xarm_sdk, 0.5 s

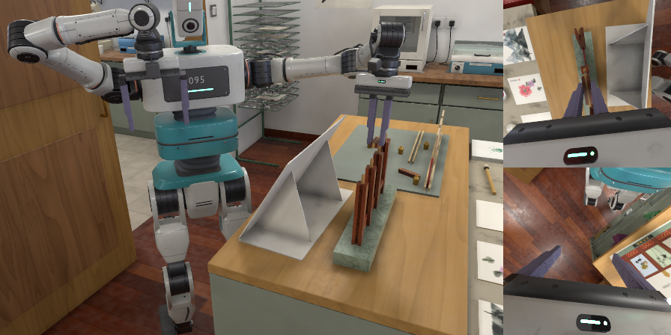R 346 -135 328, 0 0 -100, 0 100 0, 128. L 522 398 269, 10 -9 -99, -68 -73 0, 19. Base. Camera 1392 -183 663, -87 24 -42, 28 96 -3
right.set_servo_cartesian([346.0, -135.4, 327.9, 179.9, 0.0, -180.0])
right.set_gripper_position(850)
left.set_servo_cartesian([521.9, 398.1, 268.5, -180.0, -7.8, -42.8])
left.set_gripper_position(124)
base.move(0.0, 0.0, 0.0)

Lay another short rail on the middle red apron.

right.set_servo_cartesian([346.0, -135.5, 327.9, 179.9, 0.0, -180.0])
left.set_servo_cartesian([524.1, 397.3, 236.0, -180.0, -7.8, -42.8])
left.set_gripper_position(2)
base.move(-0.1, 0.1, 0.0)
